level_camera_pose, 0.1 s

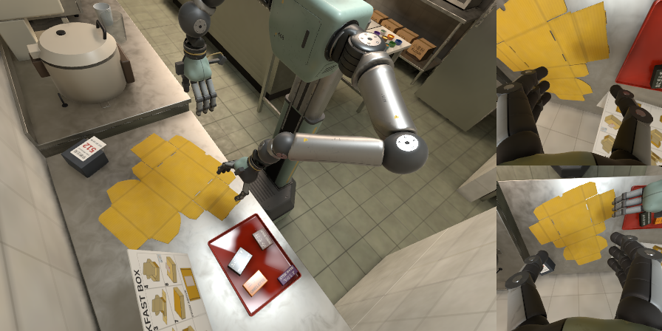R -88 540 621, -1 100 -5, 60 -4 -80, 97, tips 0 -60 145, 23 55 147, 0 55 147, -23 55 147. L 52 792 471, -44 90 0, 48 24 -84, 97, tips 0 60 146, 23 -55 147, 0 -55 147, -23 -55 147. Base. Camera 1780, 12 81 57, 99 -15 0
R478635405499600495560496420097t500500500i500500500m500500500r500500500 L513698368456590500548524416097t500500500i500500500m500500500r500500500 B500500500

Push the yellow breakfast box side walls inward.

R470647406498599489564493423082t500506500i500489500m500489500r500489500 L509702367456590498552524418082t500494500i500511500m500511500r500511500
